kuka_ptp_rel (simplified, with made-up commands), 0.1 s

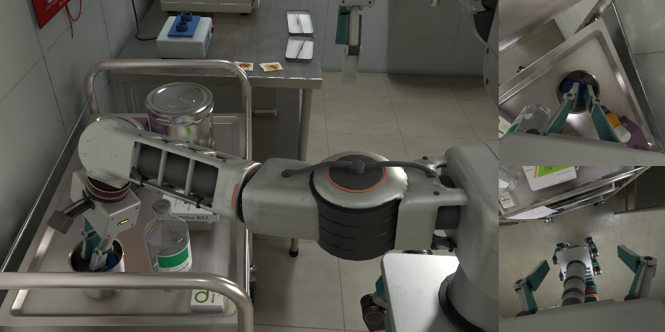R joints 113 33 -81 119 -108 122 -133, 398 -132 1087, 0 0 -100, 0 -100 0, 144. L joints 87 7 -88 34 -123 78 -124, 822 157 850, 33 -5 -94, 71 -65 28, 15. Torso joints 259. Camera 512 688 1489, 6 -78 -63, -100 -7 0

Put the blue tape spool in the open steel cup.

L: PTP_REL {A1 -0.37, A2 -0.49, A3 0.08, A4 -1.07, A5 0.18, A6 -0.51, A7 -0.40}
L: GRIP(12.1)
